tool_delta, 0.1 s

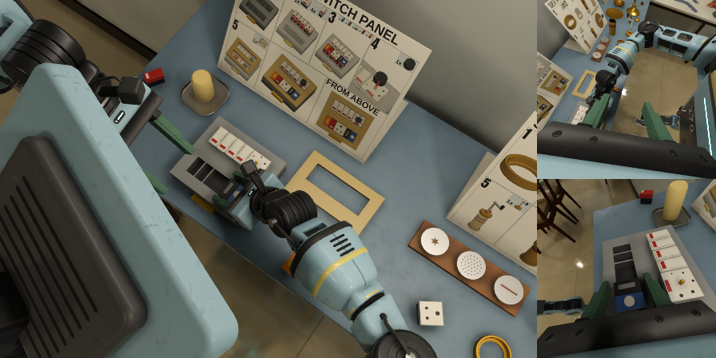R -90 1020 347, -60 66 46, 61 0 79, 57. L -139 664 258, 60 72 -35, -51 0 -86, 57. Base. Camera 1082, -1 94 34, 100 1 0

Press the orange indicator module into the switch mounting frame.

R507500494500500500500 L500500500
